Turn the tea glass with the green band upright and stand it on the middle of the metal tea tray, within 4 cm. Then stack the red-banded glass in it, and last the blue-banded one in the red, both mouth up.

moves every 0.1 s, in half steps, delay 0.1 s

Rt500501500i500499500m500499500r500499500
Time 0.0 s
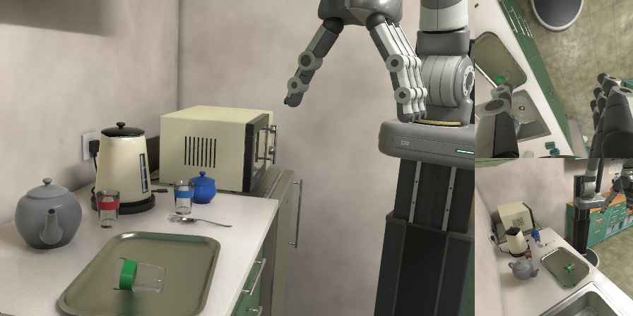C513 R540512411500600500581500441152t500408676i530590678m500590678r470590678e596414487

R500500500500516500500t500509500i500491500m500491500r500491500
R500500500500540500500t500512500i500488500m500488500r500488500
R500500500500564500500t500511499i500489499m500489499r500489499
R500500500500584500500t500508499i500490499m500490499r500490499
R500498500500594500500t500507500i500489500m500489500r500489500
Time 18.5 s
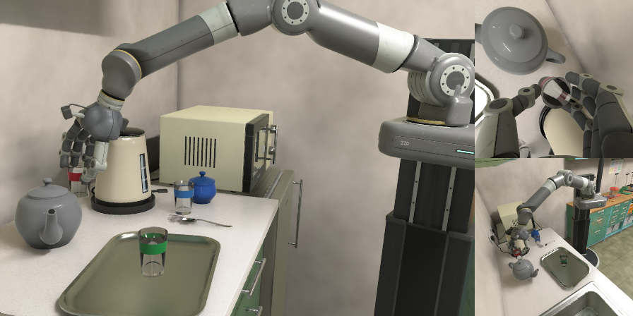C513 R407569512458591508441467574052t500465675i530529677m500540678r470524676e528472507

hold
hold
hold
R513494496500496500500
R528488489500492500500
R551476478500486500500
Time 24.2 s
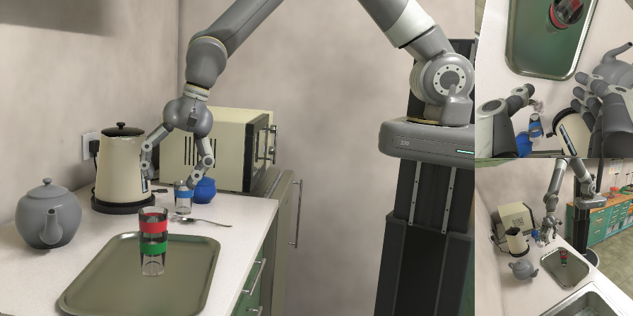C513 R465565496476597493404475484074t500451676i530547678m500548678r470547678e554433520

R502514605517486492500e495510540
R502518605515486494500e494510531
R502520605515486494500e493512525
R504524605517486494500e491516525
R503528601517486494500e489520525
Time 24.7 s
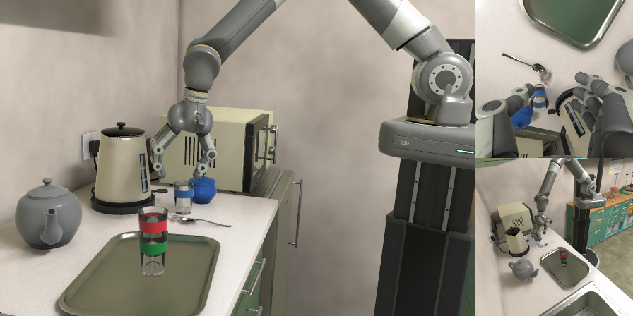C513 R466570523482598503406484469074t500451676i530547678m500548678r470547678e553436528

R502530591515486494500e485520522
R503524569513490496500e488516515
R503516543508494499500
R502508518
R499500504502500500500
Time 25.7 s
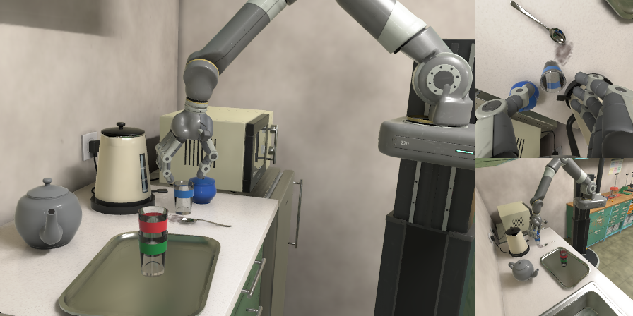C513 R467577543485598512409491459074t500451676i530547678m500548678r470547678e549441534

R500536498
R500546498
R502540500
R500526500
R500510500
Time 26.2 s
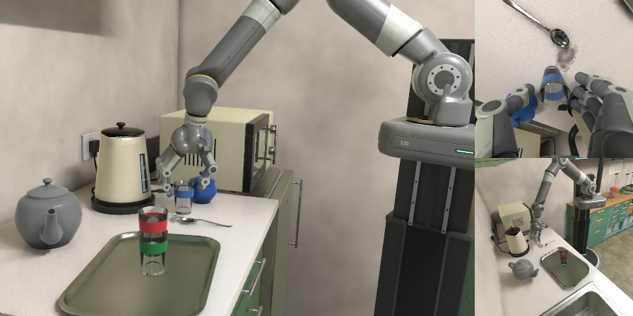C513 R467587542485598512409491459074t500451676i530547678m500548678r470547678e545447534

R500502500
hold
Rt500508500i500492500m500492500r500492500
Rt500512500i500488500m500488500r500488500
Rt500512500i500488500m500488500r500488500
Rt500512500i500488500m500488500r500488500
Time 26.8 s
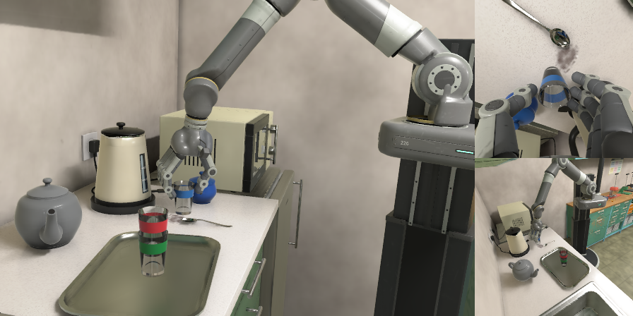C513 R467587542485598512409491459058t500458676i530539678m500539678r470539678e545447534

Rt500503500i500499500m500498500r500499500
Rt500509498i500498499m500495499r500498499
Rt500516495i500495498m500490497r500495498
Rt500520494i500492498m500487497r500492498
R500492500t500517495
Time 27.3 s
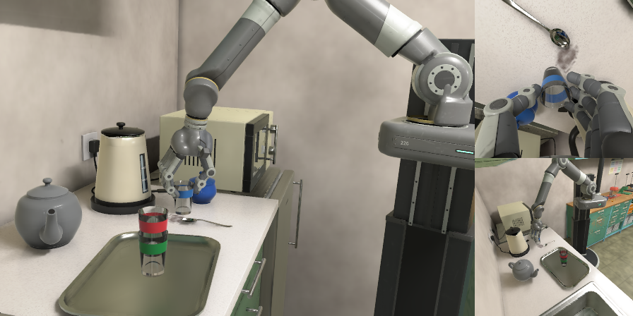C513 R467587542485598512409491459050t500466675i530530677m500539679r470530677e545447534

R500476500t500517496i500493499m500479496r500493499
R501454492t500517495i500494499m500477495r500493499
R500432482m500476495r500493499
R500434472t500518495
R500456468
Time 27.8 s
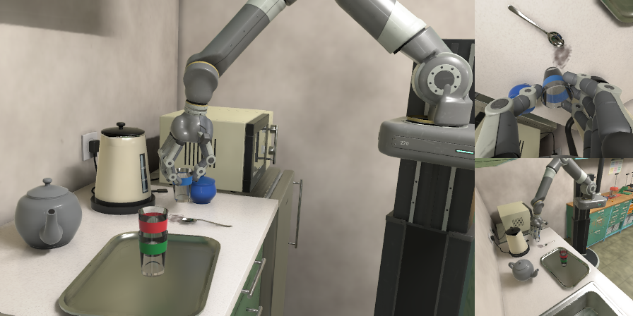C513 R467576540484598512409491459049t500468675i530524676m500539679r470526677e549441532

R499478474
R498492488
hold
hold
hold
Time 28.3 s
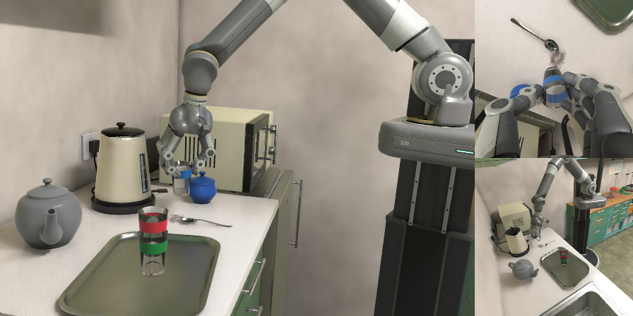C513 R467571535485598512409491459049t500467675i530524676m500539679r470526677e551438529

R500494486
R500486472
R499476447
R498466425
R497458411
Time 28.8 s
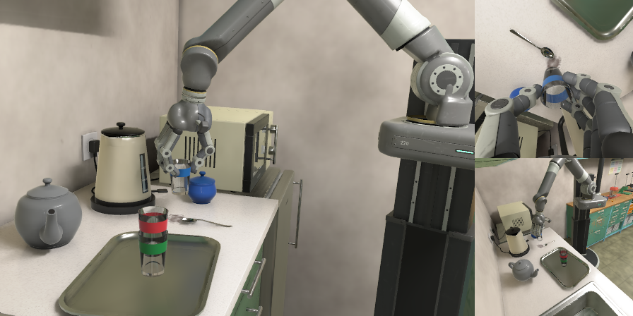C513 R466567524485598512409491459049t500467675i530524676m500539679r470526677e552436524

R497456403e511484461
R497456399
R497458401500500502500
R495462397
R495464397
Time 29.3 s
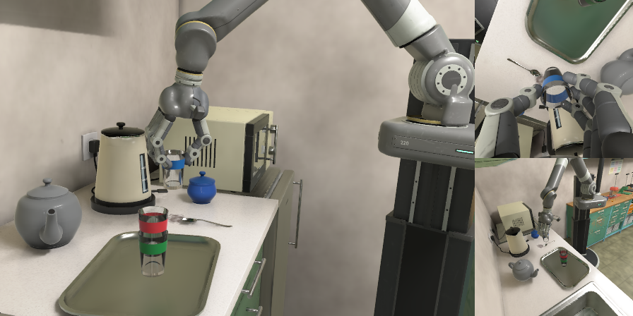C513 R465556499484598512409490459049t500467675i530524676m500539679r470526677e555432514

R495470397
R496474395498500502500
R496482393
R498490395
R497504401e483526459
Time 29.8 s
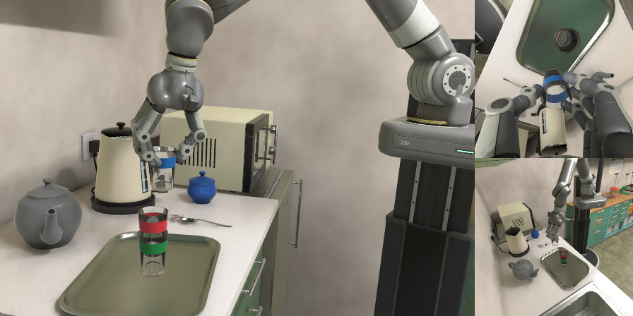C513 R464549470483598512409489459049t500467675i530524676m500539679r470526677e554434501

R495512413
R498512439
R499508464
R500502484498500502500
hold
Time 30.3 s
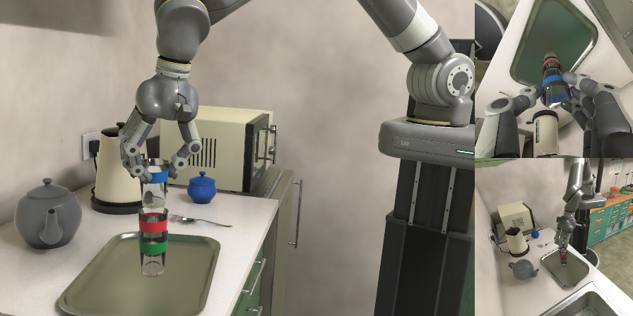C513 R463551452483598512409489459049t500467675i530524676m500539679r470526677e550440491

hold
hold
R500508500
R500520500
R500536502
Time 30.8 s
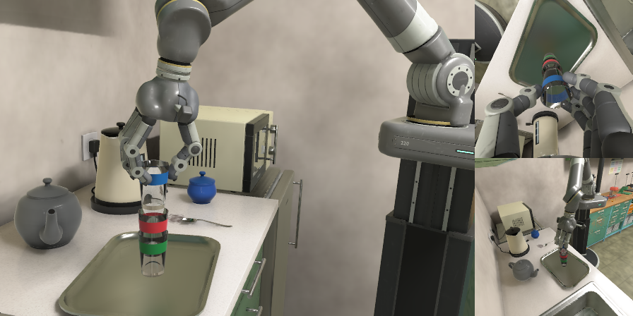C513 R463553452483598511409489459049t500467675i530524676m500539679r470526677e550440491

R500548500502500502500
R500548500
R502540498500500502500
R502524500
R502512502t500514497i500498500m500482496r500496499
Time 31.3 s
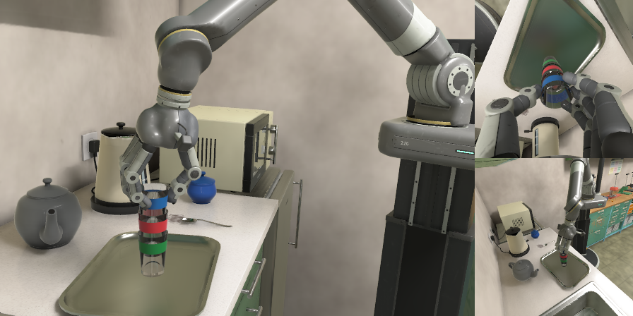C513 R463565452482598512410488459049t500467675i530524676m500539679r470526677e547445489

Rt500505499i500499500m500494499r500498500
R500502500t500499500i500501500m500501500r500501500
Rt500498500i500502500m500502500r500502500
Rt500497500i500504500m500503500r500503500
Rt500496500i500505500m500504500r500504500
Rt500487500i500518501m500511499r500517500
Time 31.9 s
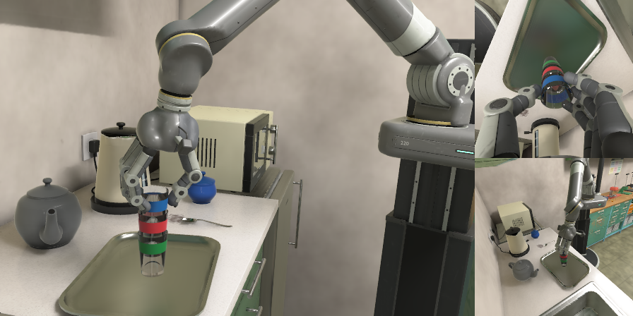C513 R463565452482598512410488459056t500464675i530528676m500543679r470529677e547445489

Rt500487500i500519501r500518500
Ri500515501m500504499r500514500
Ri500507501m500498500r500507501
hold
hold
Ri500501500
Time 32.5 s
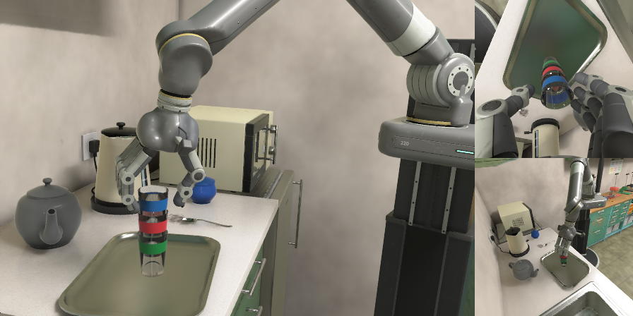C513 R463565452481598512410488459074t500451675i530547678m500548678r470548678e547445489

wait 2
R500482500
R500462500
R504438501
R512422504
R534422515
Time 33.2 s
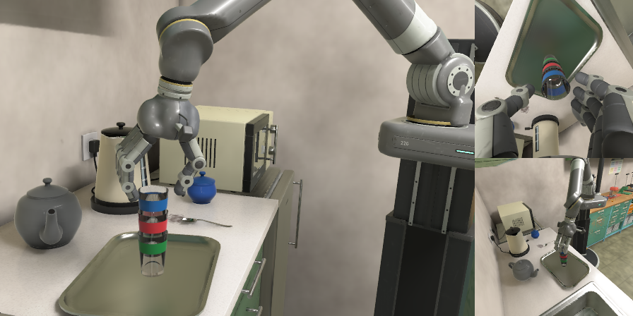C513 R464555452481598511410487459074t500451675i530548678m500548678r470548678e552439490

R557434524e553442529
R558454522
R542474516
R519490507
R504498501
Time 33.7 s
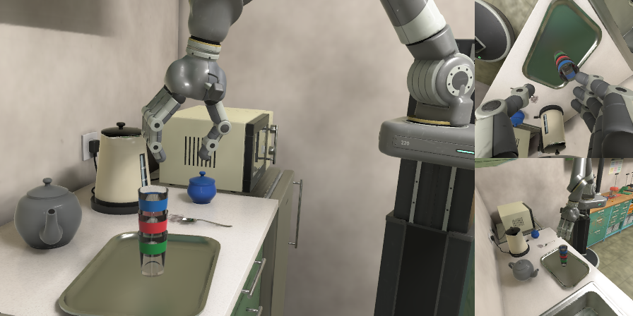C513 R475542457481597511410487459074t500451675i530548678m500548678r470548678e562428496

hold
hold
hold
hold
hold
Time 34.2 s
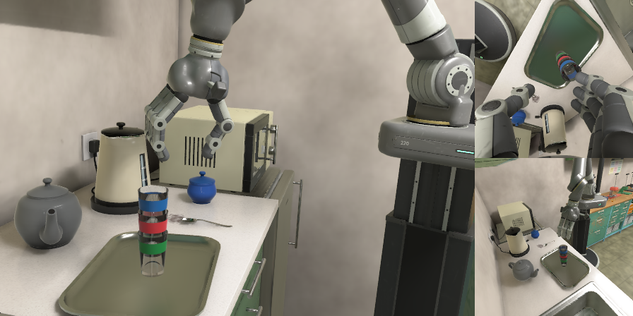C513 R476542457481598512410488459074t500451675i530548678m500548678r470548678e563428496

hold
hold
hold
hold
